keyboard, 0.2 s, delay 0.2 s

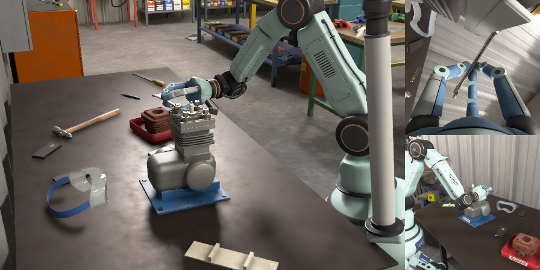R -107 458 1277, -81 -2 -59, -2 -100 5, 3, tips 0 -13 146, 6 4 147, -7 4 146. Base. Camera 711, 0 41 91, 100 0 0

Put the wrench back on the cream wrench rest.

> d1 r3 w1 i2 j1 x3
